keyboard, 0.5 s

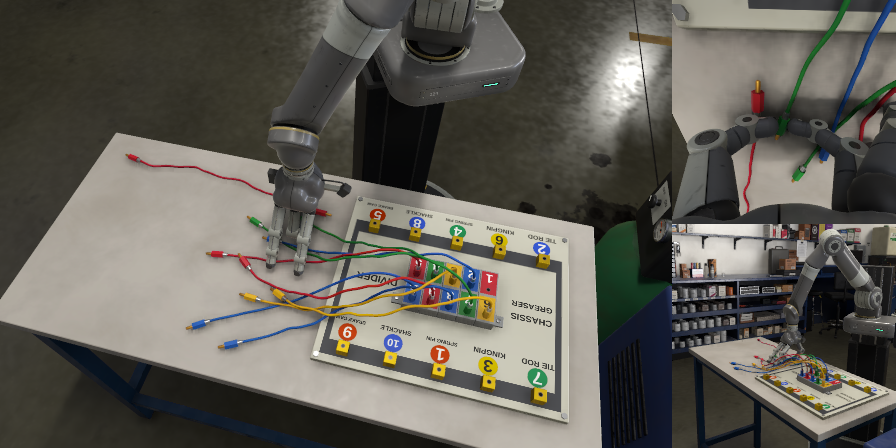R -73 912 631, 0 100 0, -28 0 -96, 11, tips 0 -19 158, 30 124 157, 0 15 161, -30 124 157. Base. Camera 919, 0 83 56, 100 0 0

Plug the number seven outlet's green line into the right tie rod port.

> f1 x11 thumb 0 5 -2 index 0 -6 5 middle 0 -8 -5 ring 0 -6 5
